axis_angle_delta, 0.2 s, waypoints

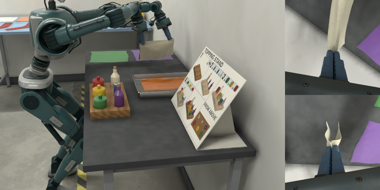R 520 26 968, 23 11 -97, -36 93 1, 2. L 704 105 964, 40 -19 -90, -26 92 -31, 2. Base. Camera 221 -1770 1448, 15 90 -41, 99 -16 1

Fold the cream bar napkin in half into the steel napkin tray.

right position: -0.2 0.4 0.0; rotation: 0.23 -0.18 -0.96 1.2; gripper: 0.3
left position: 0.2 -0.1 0.0; rotation: -0.25 -0.55 -0.80 1.9; gripper: 0.3
